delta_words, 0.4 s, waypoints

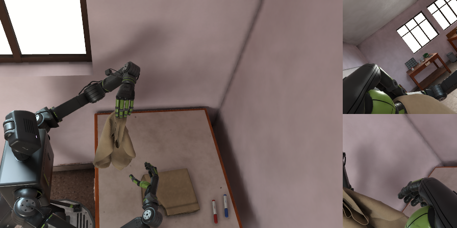R 12 1198 645, -69 17 70, 71 0 70, 72, tips 15 3 124, 21 91 126, 4 91 125, -12 92 122, -28 93 108. L -97 1047 834, -7 76 -65, 7 65 76, 0, tips 17 -37 126, 22 -53 127, 4 -51 126, -12 -47 122, -28 -49 109. Base. Camera 1673, 10 77 63, 99 -13 0

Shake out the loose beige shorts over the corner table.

R left 30 away 30 close 11t500506500i500494500m500493500r500493500l500493501 L up 1 tipaway 0 close 1t504458476i496527486m501513493r500500500l500500500 B500500500
